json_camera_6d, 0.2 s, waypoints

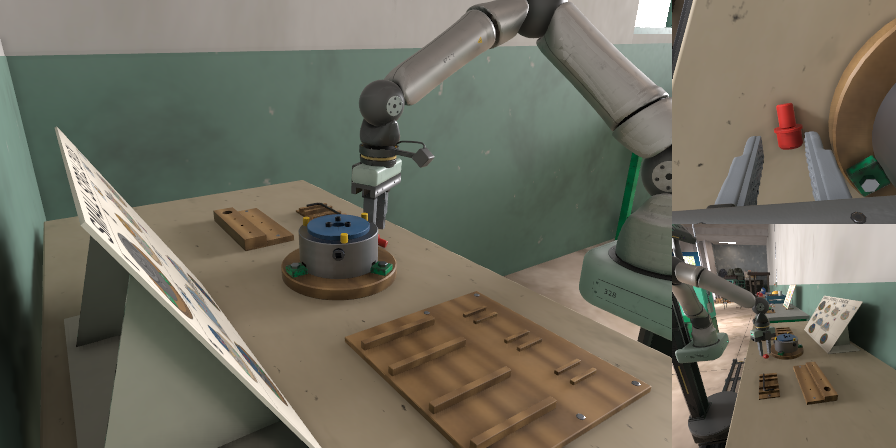R 72 3 882, -2 93 37, -50 31 -81, 32. Camera 348, -2 -94 -35
{"arm": {"position": [0.072, 0.003, 0.882], "rotation": [0.864, 0.204, -0.461, -0.504, 0.307, -0.808], "gripper": 0.032}}

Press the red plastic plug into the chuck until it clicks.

{"arm": {"position": [0.078, -0.008, 0.873], "rotation": [0.841, 0.390, -0.376, -0.504, 0.308, -0.807], "gripper": 0.032}}
